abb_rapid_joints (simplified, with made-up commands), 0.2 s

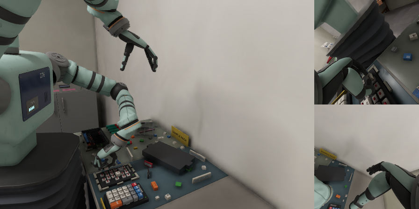R joints 136 47 -88 111 -114 96 -116, 405 4 1225, 0 0 -100, 100 0 0, 81, tips 13 -10 103, 18 89 104, 3 90 105. L joints 63 34 -79 104 125 -86 -57, 279 28 833, 0 0 -100, 92 40 0, 5, tips 15 -26 90, 15 -51 92, 5 -37 55. Torso joints 273. Base. Camera 391 -612 1297, 12 95 -30, 99 -12 2
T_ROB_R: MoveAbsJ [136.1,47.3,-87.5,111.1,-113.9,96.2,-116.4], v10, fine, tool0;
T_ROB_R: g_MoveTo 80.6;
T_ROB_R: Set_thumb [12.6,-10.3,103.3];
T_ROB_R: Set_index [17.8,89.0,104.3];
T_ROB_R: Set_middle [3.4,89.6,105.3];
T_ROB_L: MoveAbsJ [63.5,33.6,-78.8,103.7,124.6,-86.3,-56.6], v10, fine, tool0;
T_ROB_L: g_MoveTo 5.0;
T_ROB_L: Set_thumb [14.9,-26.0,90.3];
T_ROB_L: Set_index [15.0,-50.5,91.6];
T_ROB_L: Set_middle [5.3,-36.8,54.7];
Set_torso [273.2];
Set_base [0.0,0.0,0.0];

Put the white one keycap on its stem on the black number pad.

T_ROB_L: MoveAbsJ [62.5,33.8,-78.7,103.4,123.3,-84.9,-55.9], v30, fine, tool0;
T_ROB_L: g_MoveTo 0.0;
T_ROB_L: Set_thumb [15.2,-30.0,88.8];
T_ROB_L: Set_index [16.0,-47.2,90.3];
T_ROB_L: Set_middle [5.3,-36.7,55.2];
Set_base [-0.1,0.0,0.0];
